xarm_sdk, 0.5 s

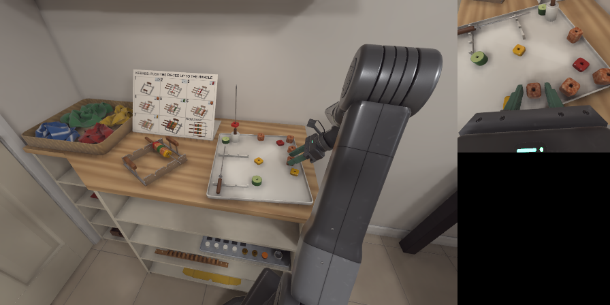R 521 241 156, -22 63 -74, 94 34 0, 45. Base. Head 40 39. Camera -102 55 673, 60 49 -63, 64 -77 0
arm.set_servo_cartesian([521.4, 241.0, 156.3, 179.9, -42.1, 109.7])
arm.set_gripper_position(344)
base.move(0.0, 0.0, 0.0)
head.move(39.6, 39.0)

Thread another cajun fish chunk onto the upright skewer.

arm.set_servo_cartesian([520.7, 241.0, 150.5, 180.0, -42.1, 109.7])
arm.set_gripper_position(167)
head.move(39.5, 39.0)
